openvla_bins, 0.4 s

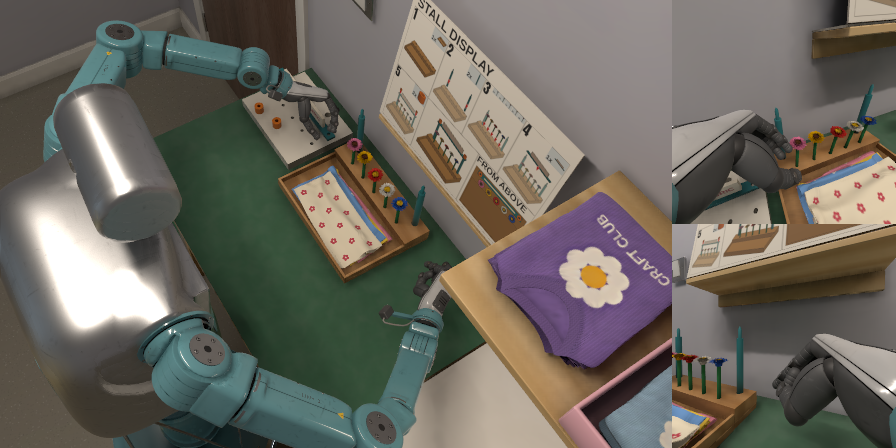R 201 92 1445, -14 -43 89, 76 -62 -17, 0, tips 21 44 80, 18 47 124, 6 44 75. L -28 -219 1558, 29 84 46, -85 45 -28, 26, tips 15 -26 124, 21 -68 126, 4 -67 125. Base. Camera 1399, 2 -51 -86

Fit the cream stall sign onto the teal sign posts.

139 143 119 128 128 128 0 128 128 128 128 128 128 128 128 128 128 128 128 128 128 128 70 128 128 128 128 128 128 128 128 128 128 149 128
